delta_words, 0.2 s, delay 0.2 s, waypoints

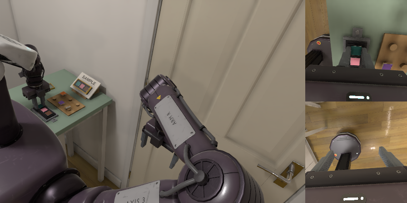R 113 566 450, 0 100 0, 79 0 -61, 110. L -447 770 838, 0 100 0, 58 0 82, 25. Base. Camera 1663, 10 61 78, 99 -17 0

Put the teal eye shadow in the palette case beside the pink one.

R right 0 tipaway 0 L right 1 tipaway 0 open 40 B500500500
